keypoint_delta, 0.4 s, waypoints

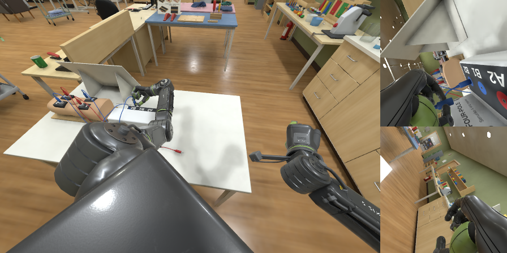R 362 399 250, 55 78 30, 20 -48 85, 18, tips 17 24 107, 17 70 107, 6 44 74, -10 41 65, -21 39 60. L -325 517 569, -69 37 -62, 66 -1 -75, 2, tips 19 -32 108, 19 -54 110, 7 -45 62, -10 -43 56, -22 -42 51. Base. Head 45 52. Camera 650, 0 79 61, 100 0 0

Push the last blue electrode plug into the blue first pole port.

R500500500499502497501498504t500500500i500500500m500500499r500500500l499500500 L500500502497499503503499496t500493495i503512492m500500500r500500500l500500500 B500500500 E499500
